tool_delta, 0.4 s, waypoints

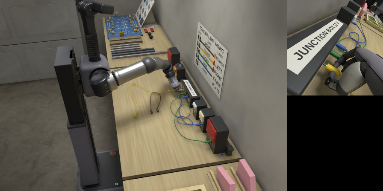R 205 993 1410, 37 93 5, 14 0 -99, 1, tips 15 29 90, 16 47 91, 5 38 52, -9 37 47. Base. Camera 1845, -2 59 81, 100 4 0

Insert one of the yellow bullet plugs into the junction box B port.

R513498505500500500499t504524484i505478482m500501499r500500500 B500500500
